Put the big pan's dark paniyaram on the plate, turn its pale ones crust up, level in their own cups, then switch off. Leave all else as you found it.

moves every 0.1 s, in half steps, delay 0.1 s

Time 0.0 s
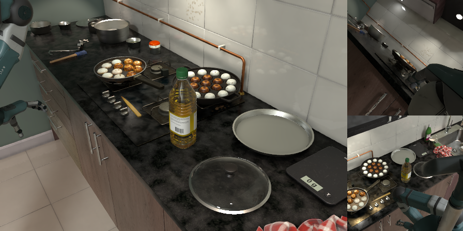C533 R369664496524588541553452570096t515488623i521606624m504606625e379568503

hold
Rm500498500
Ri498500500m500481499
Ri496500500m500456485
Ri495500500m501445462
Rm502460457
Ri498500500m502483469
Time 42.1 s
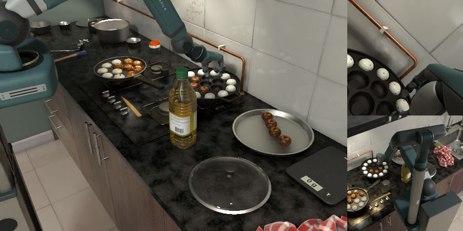C533 R535648548521597512584476549019t515523624i516570626m507543574e458532500

R429506571506484494500
R443518558505486496500
R461530542501490498500
R479524522
hold
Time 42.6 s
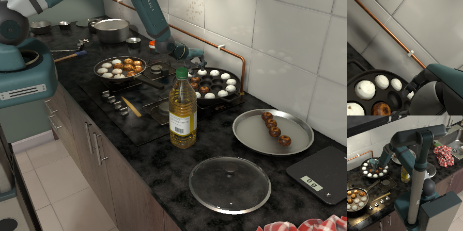C533 R520652564523596517576471558019t515523624i516570626m507543574e453533508

R496500503
hold
R500500500500500500500
hold
hold
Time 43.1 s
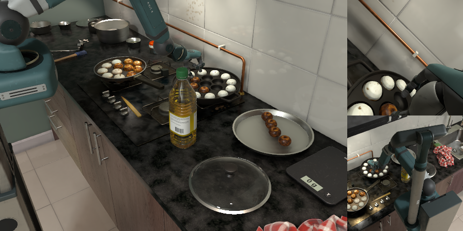C533 R519653565523596518576471559019t515523624i516570626m507543574e453534509

R502500501
R502500501
hold
hold
R501512498
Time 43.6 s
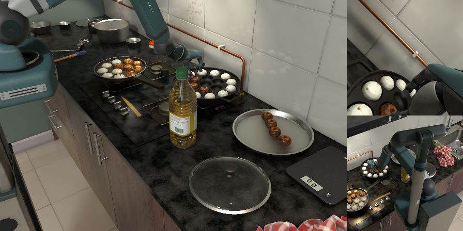C533 R519653565523596518576471559019t515523624i516570626m507543574e453534509

R500524500
R502528501
R504522502
R505518503501500498500
R504516505t500501500i500499500
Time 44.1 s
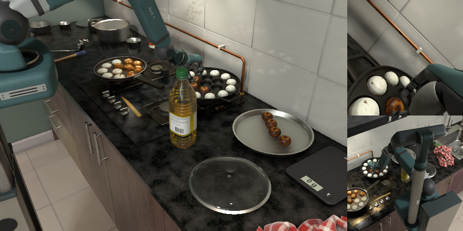C533 R520658565523596518576471559019t515523624i516570626m507543574e454538510

R504514505502500496500t500504499i500496499m500500498
R504510502504500497500m500500497
R500504500504500497500m500500497
R496502498i500498500m500500497
R496500498501500498500
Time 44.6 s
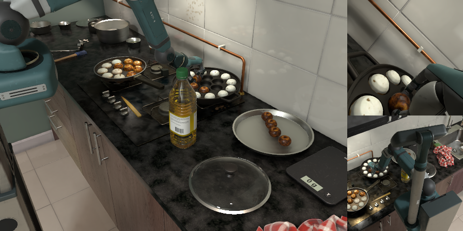C533 R520660566525595520575468558015t515526624i515568625m507543571e455541511

R496500498
R497496496i500497499
R496490498
R498476499
R498462499t500501500
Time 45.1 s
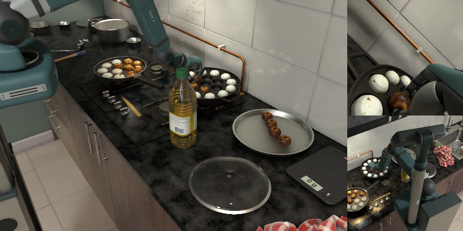C533 R520659566526595520575467558013t515527623i515567625m507543570e455540511

R500448500
R500442500
R500460500
R500484500
hold
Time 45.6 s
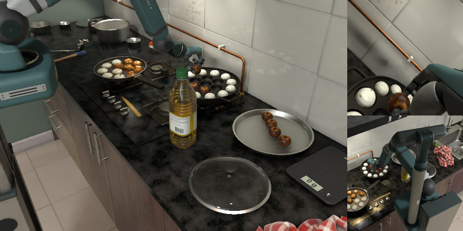C533 R519648565526595520575467558013t515527624i515566625m507543570e452531508

hold
R504500493
R522500460498508504500
R542500423497516505500
R554500402496520507500
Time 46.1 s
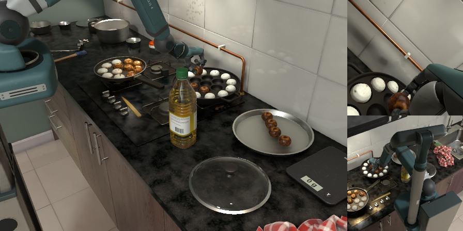C533 R522648561525595518577469555013t515527624i515566625m507543570e453531507

R556500398493520508500
R556500398493520508500
R556500398495520509500
R557500396495520509500
R558500395496520507500
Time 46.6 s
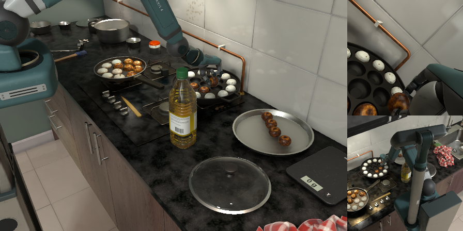C533 R536648535521597510588477542013t515527624i515566625m507543570e459529495

R558500395496520507500
R557502396495520509500
R558500397497520510500
R557500396498520508500
R555500395498518508500
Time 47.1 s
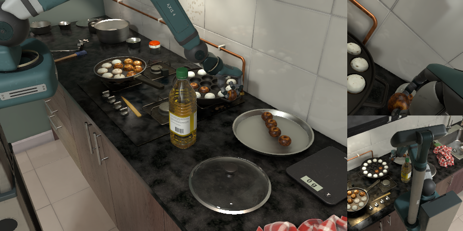C533 R550648509514599504595485526013t515527624i515566625m507543570e465530483

R555500395498518508500
R557502396498518508500
R556506398498518508500
R550520409499514506500
R540536422499512506500
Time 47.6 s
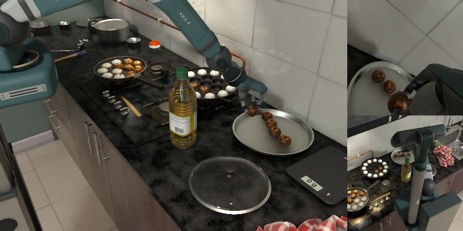C533 R564649483507600501599493510013t515527624i515566625m507543570e470535470

R527558446498508504500
R516568467500506500500
R507566483
R505554491
R502530496
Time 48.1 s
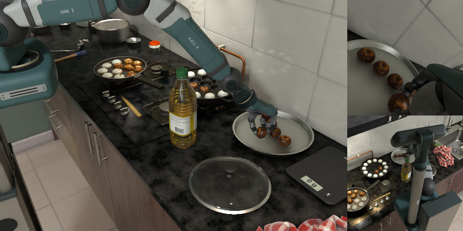C533 R569664473505600500600495505013t515527624i515566625m507543570e474550465

R500512500
hold
hold
hold
hold
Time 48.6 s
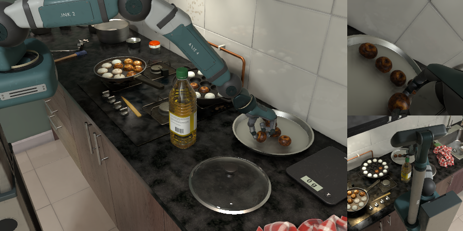C533 R570667473506600500600494505013t515527624i515566625m507543570e475554465

hold
R497498501
hold
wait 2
Rt500500501
Rt500497501i500502501m500500502
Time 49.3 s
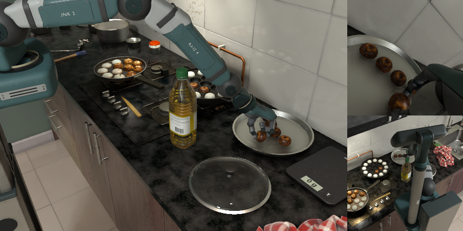C533 R569667473506600500600494505013t515527624i515566625m507543570e475554465

Rt500495501i500505501
Rt500495500i500505500m500500502
Rm500500502
Ri500502500m500500502
Rm499500502
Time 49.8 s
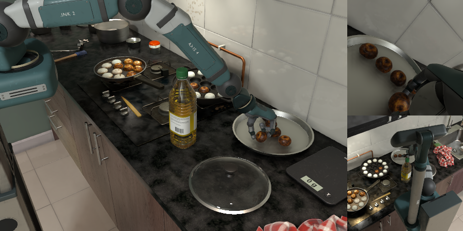C533 R569667473506600500600494505020t515522624i515571625m507543572e475554465

hold
R500496500
R500490500
R496466507500498500500
R488434521500496500500
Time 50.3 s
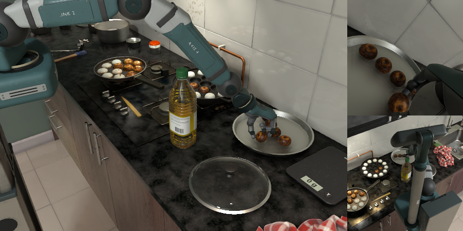C533 R569666473506600500600494505021t515522624i515573625m506543574e475553465

R475418541501494498500
R463428560500490496500
R454454575501486494500i500499500
R449478586501484494500
R446492591502484492500t501503500i500498500
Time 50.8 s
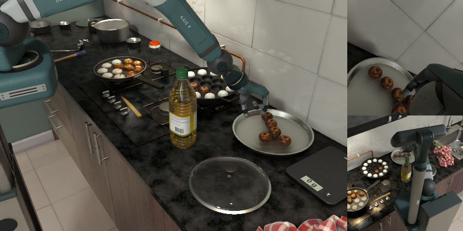C533 R562650484509600501599491512021t515522624i515573625m506543574e470536470

R445498593502484492500t500501500i499499500
R443498592503482490500t500503500i500498500
R443498592503482490500t500499500i500499500
R444498595503482490500t500499500
R444500595502482492500t500499500
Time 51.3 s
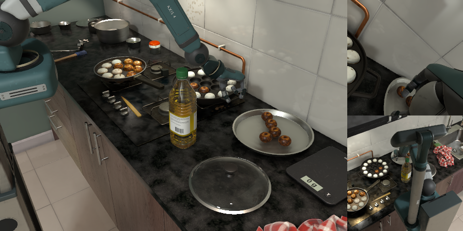C533 R549648507517598504595483526018t515524624i515571625m506543574e465529481

R443500592504482493500
R443498592505482491500
R444500590505482491500
R448504588505482491500
R454514575504484493500
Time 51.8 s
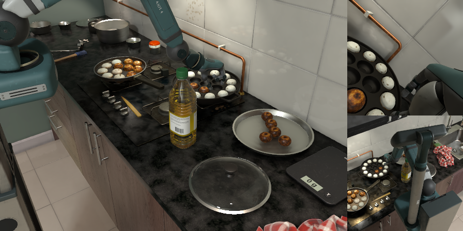C533 R535648530523597510588474540019t515523624i515571625m506543574e460527492

R464526558502488496500
R476526535501492498500
R489516517
hold
hold
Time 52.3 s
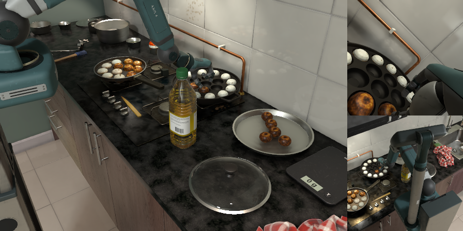C533 R527653543526596514583471548019t515523624i515571625m506543574e458531499

hold
R500512500
R500524500
R502528501
R504522502
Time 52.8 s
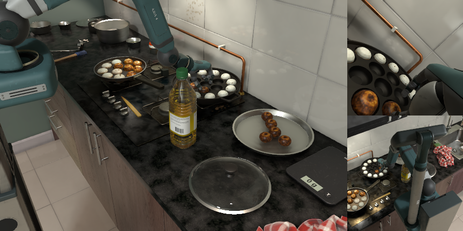C533 R527656543526596514583471548019t515523624i515571625m506543574e459533500

R504520502
R505516503501500498500
R505512503502500496500t500503500i500497500m500501499
R504510502502500496500m501500498
R500506500502500496500t500502500i500496500m501500497
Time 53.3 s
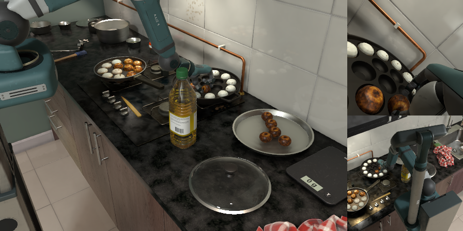C533 R528660544527595515582469548017t515525624i516570625m506543573e461538501

R498502499502500496500t500502499i500497499m500500497
R496500498t500503499i500497499
R496500498t500502500
R496496498m500500499
R496490498i500498500
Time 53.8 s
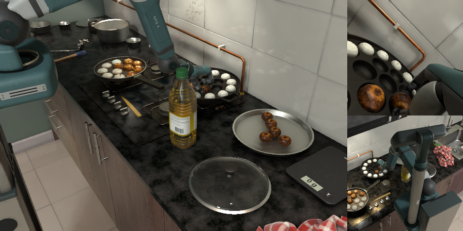C533 R528660544529594516582467547012t515528624i515567625m506543570e461539501

R498476499
R500462500
R500448500t500502500i500498500
R498442499
R500458500
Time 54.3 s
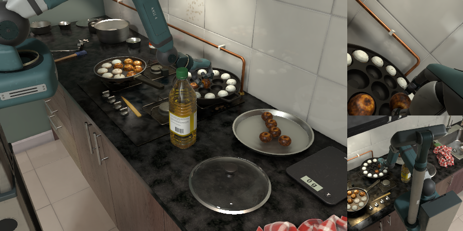C533 R528651544529594516582467547012t515528624i516566625m506543569e459532500

Rt500502500i500497500
hold
Rt500503499
Ri500497499
hold
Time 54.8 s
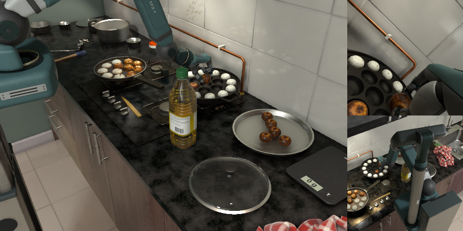C533 R528648544528595516582467547009t515530624i516564625m506543569e457528499

hold
R527500463497508505500t500502500
R553500424495518509500
R568500405495522513500
R569500403495520513500
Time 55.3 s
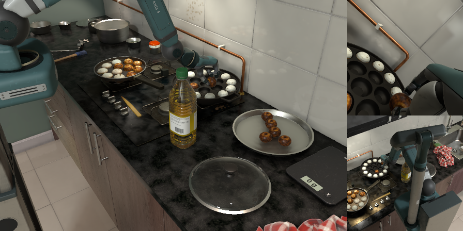C533 R534648534526596512586472541008t515530624i515563625m506543569e459528495

R569500403493520512500
R567500402495520513500
R569502399495520513500
R571502400495518513500t500501500i500499500
R570502401496518511500m500500501
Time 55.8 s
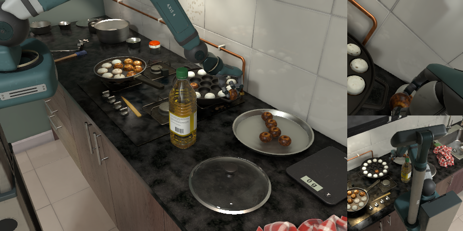C533 R551649509515599504595484526008t515531624i515563625m506543569e465530483

R565504406498518512500
R559520414499516511500i500499500
R551536423498512508500m500500501
R537556445498508504500t500501500m500500502
R522568469499506502500i500499500
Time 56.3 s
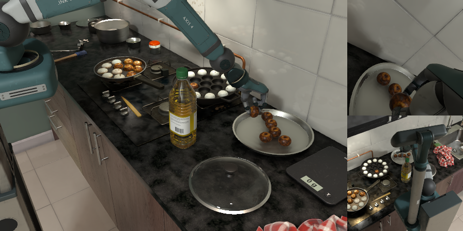C533 R566654488506600501599494513008t515530624i515564625m506543570e471540472

R509568484
R505554491
R502530496m500500501
R500512500
hold
